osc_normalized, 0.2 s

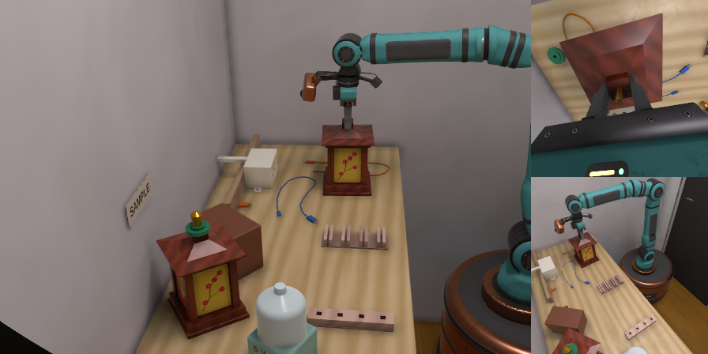R 596 -218 1016, 0 0 -100, 21 98 0, 33. Camera 984 1448 1723, -7 -88 -46, -99 10 -5

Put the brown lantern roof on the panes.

[0.003, 0.002, 0.032, 0.000, 0.000, 0.000, 0.99]
